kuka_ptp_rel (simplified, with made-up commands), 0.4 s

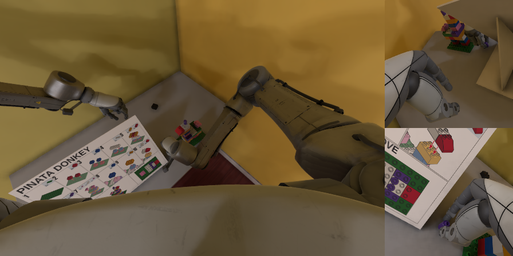R joints 70 16 -123 116 5 -70 116, 376 93 23, 0 0 -100, 81 58 -1, 2, tips 16 36 134, 19 62 136, 7 47 73, -11 44 64. L joints 84 77 -128 101 -17 30 70, 515 311 163, 0 0 -100, -10 99 0, 14, tips 15 -29 134, 17 -72 136, 7 -47 80, -11 -44 71. Torso joints 790. Base. Camera 122 -2 711, 49 -4 -87, -7 -100 0

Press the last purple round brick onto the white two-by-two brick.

R: PTP_REL {A1 4.83, A2 2.34, A3 0.64, A4 6.04, A5 0.90, A6 0.90, A7 -2.45}
R: GRIP(0.0)
R: SET_middle({middle_x 0.0, middle_y 0.1, middle_z -2.7})
R: SET_ring({ring_x 0.0, ring_y 0.5, ring_z -1.8})
L: PTP_REL {A1 -0.16, A2 -0.08, A3 0.06, A4 -0.05, A5 0.05, A6 -0.08, A7 -0.09}
L: GRIP(13.7)
SET_torso({t1 1.1})
